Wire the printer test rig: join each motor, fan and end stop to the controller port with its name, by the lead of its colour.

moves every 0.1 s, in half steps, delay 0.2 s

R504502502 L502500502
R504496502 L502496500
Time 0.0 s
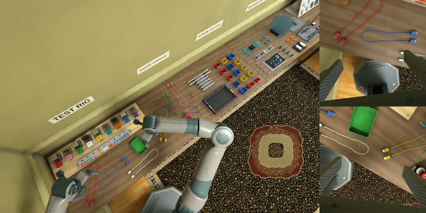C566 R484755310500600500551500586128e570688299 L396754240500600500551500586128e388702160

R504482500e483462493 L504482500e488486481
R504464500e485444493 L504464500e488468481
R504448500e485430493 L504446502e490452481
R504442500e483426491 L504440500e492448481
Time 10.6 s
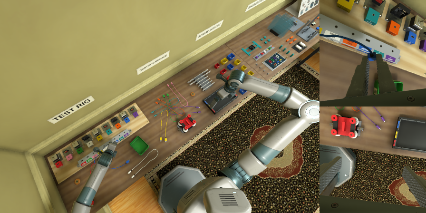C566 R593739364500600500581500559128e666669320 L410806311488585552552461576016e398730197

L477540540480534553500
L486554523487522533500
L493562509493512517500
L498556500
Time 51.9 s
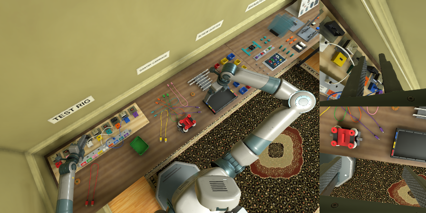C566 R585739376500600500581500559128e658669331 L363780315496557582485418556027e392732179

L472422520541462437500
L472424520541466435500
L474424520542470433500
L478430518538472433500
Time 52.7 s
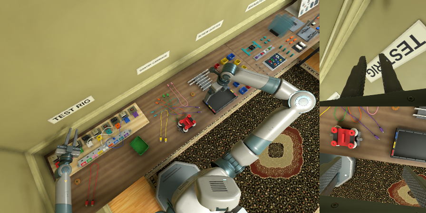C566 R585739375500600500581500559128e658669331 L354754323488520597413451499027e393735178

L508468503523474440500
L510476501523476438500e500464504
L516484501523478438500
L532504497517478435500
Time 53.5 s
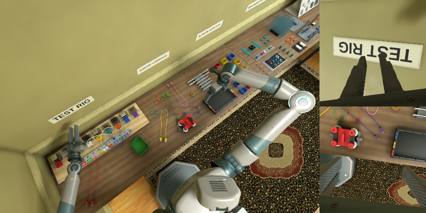C566 R584738375500600500581500559128e658669331 L361748324469513594411531467027e393721178

L560582459487468435503
L545594441483464440500
L532602428479460444500e500498496
L523604418474456448500e500498500
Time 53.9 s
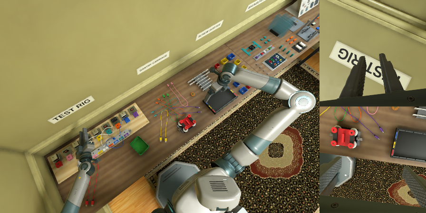C566 R585739376500600500581500559128e658669331 L372760318461532587439561450030e393716178

L515606411472452450500e500498506
L504598402472448454500e498506498
L493592393472446456500
L478584382471444459500
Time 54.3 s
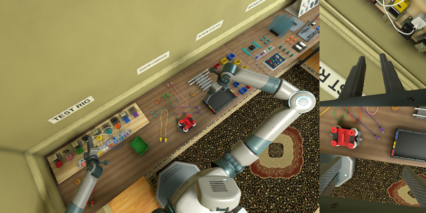C566 R585739375500600500581500559128e658669331 L375776306455554571472567431030e393717177

L470582375471442463500
L464578373470438469500
L464576373470436473500
L466568371470434477500
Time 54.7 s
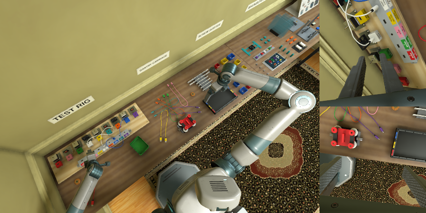C566 R585739376500600500581500559128e658669332 L373792286452576543514555418030e394719175

L473558369472434478500e499496512
L481542368472432478500e500494504
L489528367474432476500e501504492
L495520363472430476500
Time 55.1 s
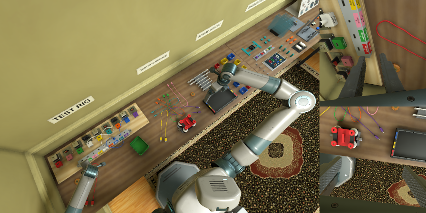C566 R585739376500600500581500559128e658669332 L367805263455589509554535424030e394720175

L497516363470430477500
L499514363467430483500
L499514367465432487500
L500520378464438493500
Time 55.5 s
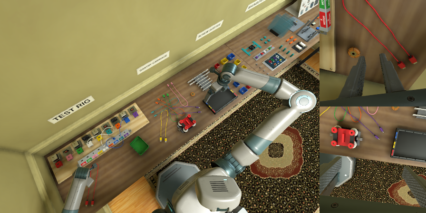C566 R585739375500600500581500559128e658669332 L365809236475593474588511454030e394722173

L501528394466446495500
L500544424474462498500e494512528
L500556452482478501500
L500554478
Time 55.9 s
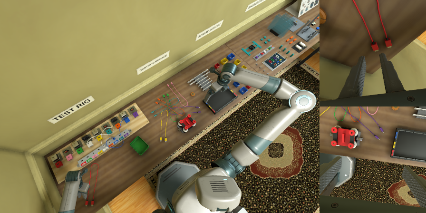C566 R585739375500600500581500559128e658669332 L365812217492587452599501485030e394724173

L501542492
L500526498
hold
hold
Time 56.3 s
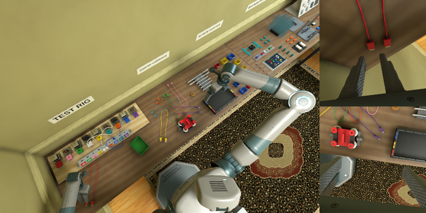C566 R585739376500600500581500559128e658669332 L365822211497583444600500495030e393727177

L502500500
hold
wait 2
L500510496500496500500
L500522494500494500500
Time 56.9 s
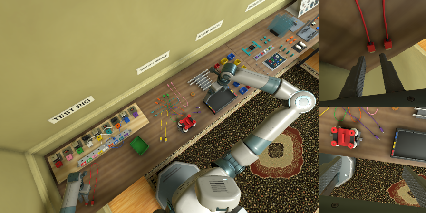C566 R585739375500600500581500559128e658669332 L365823211497583444600500495030e393727177

L499536490500492500500
Re496496500 L497544486500490500500e500528506
L497544486500492500500e500530504
L499536488500494500500e500530502
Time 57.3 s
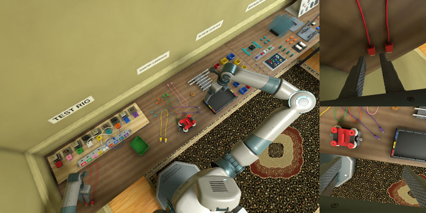C566 R585739376500600500581500559128e658669331 L365828209500583444600500500030e392730179

L501526492e500516502
L502516496
L502508498
L502504498500500500470
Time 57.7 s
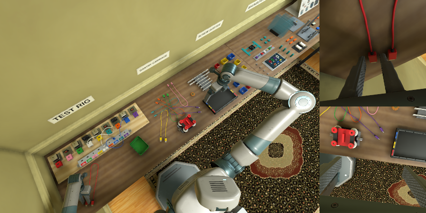C566 R585738375500600500581500559128e658669331 L365833208501583444600500502030e392734179

hold
hold
hold
L502500498
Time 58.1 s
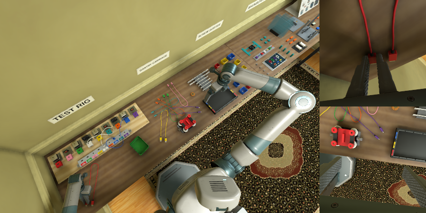C566 R585739375500600500581500559128e658669331 L365834208502583444600500502016e392734179

L502490498
L502476500502500500500
L500452506506498504500
L495434518511496509500
L487422541527490518500
L481418565542484528500
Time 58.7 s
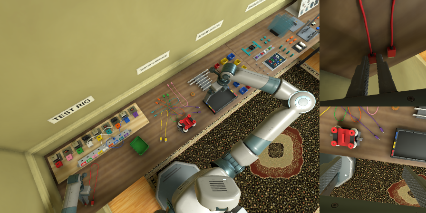C566 R585739375500600500581500559128e658669331 L364828208501584446600501503016e393731175

L473418588557478535500
L471422606567476540500
L474432620573478540500
L483446629571482538500e518496455
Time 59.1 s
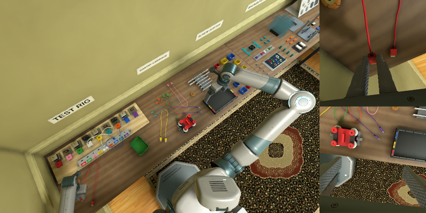C566 R585739375500600500581500559128e658669331 L361815218491593465598514513016e396728166

L492464640567490536500e510494477
L502480647565496535500
L500492644566496531500
L491502636570494526500
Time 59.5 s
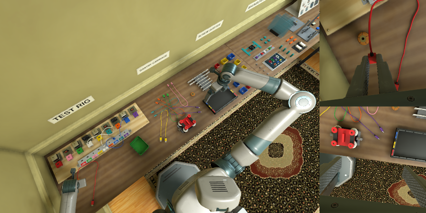C566 R585738375500600500581500559128e658669331 L357804244467594508589528535016e399727157

L468514620579490517500
L450526600584490509500
L446538576578490500500
L455550555564494497500
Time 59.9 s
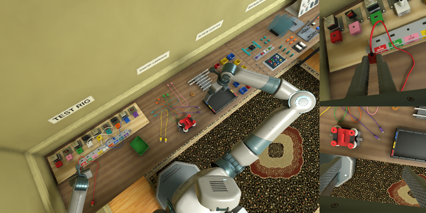C566 R585739376500600500581500559128e658669331 L353804268453576544583522552016e399731158

L473564532540498497500
L489572515520500498500
L498562506508500499500
L502546500
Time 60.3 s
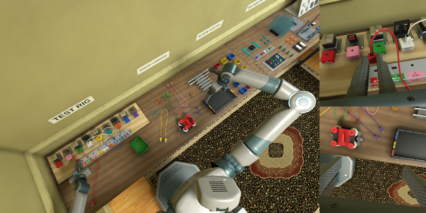C566 R585738375500600500581500559128e658669331 L346813278451557566581501559016e398738160

L502526498
hold
hold
hold
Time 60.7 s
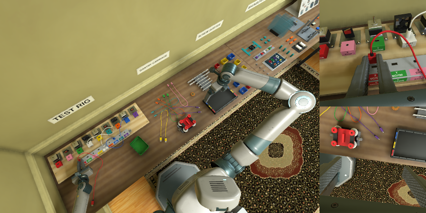C566 R585739375500600500581500559128e658669331 L346820278451556567581499559016e398741161

L502506498
L502510496500500502500
L502516496
L504520496
L504524496
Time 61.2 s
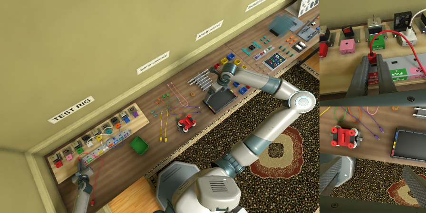C566 R585739375500600500581500559128e658669331 L346821278451556567581500559016e398742162

L504528496
L504532494
L504534494
L504532494
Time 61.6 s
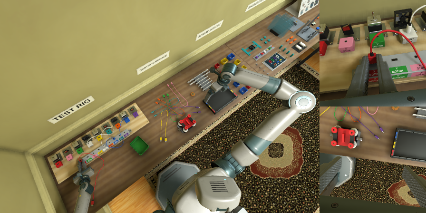C566 R585738375500600500581500559128e657669331 L346823278450554568581500559016e398744162

L504526494
hold
hold
L502514496
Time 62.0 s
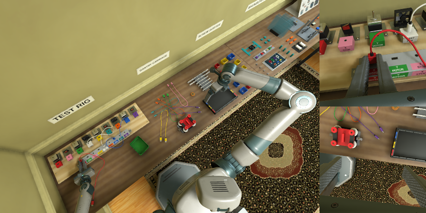C566 R585739375500600500581500559128e657669332 L346824278450553568581500559016e398745162

L502506498e496482506
L500502498
L500500498496500498512
hold
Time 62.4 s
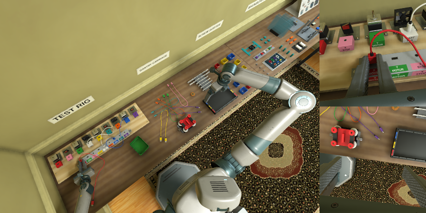C566 R585739376500600500581500559128e657669332 L346824278451555568581500559016e398743163

hold
hold
L502498498
L506494495
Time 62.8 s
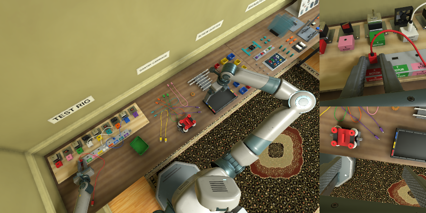C566 R585738375500600500581500559128e658669331 L346824278451556567581500559028e398743163

L509488489
L514474479
L512458471498502502500
L502438470496502502500
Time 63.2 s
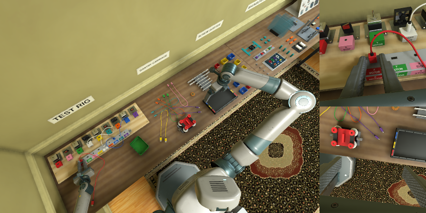C566 R585739376500600500581500559128e658669331 L347823277451556567581500559028e398742162

L492424471492504501500
L492426475486504497500
L498436474480504494500
L506448472475504490503
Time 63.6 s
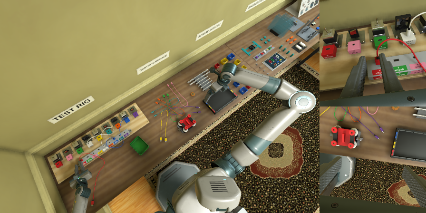C566 R585738375500600500581500559128e658669331 L346810271452559565582504558028e401735153

L523458466465506481500
L540466455454506474500
L557476442442504469500
Re498498500 L566486427432502468500e480468543
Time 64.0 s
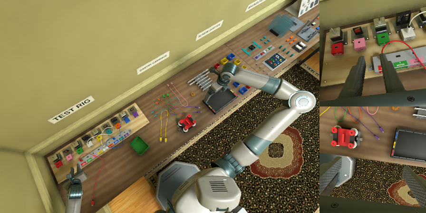C566 R585738375500600500581500559128e658669331 L349801265460575553584507555031e402731151

L568498411426502470500
L565508399422502472500
L560520387422510475500
L552530378424522476500
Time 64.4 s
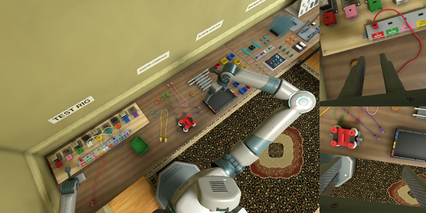C566 R585739376500600500581500559128e658669331 L360800251476596517586513549031e398726158

L549538372430532474500
L545546367436540469500e494500520
L541552373444544467500
L536556385450540468500
